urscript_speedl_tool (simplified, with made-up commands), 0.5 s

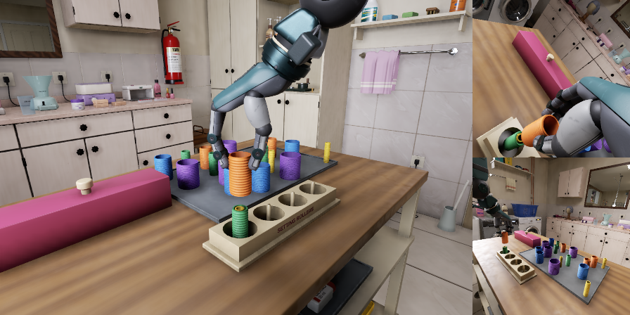R 3 127 391, 1 100 0, -89 0 46, 27, tips 15 25 124, 24 67 125, 6 69 126. Camera 274, -1 30 95, 100 2 0

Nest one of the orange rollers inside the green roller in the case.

speedl(in_tool([0.003, -0.002, 0.006, -0.01, 0.01, 0.00]), a=5)
rq_move(222)
set_thumb([0.000, 0.000, 0.000])
set_index([0.000, 0.000, 0.000])
set_middle([0.000, 0.000, 0.000])
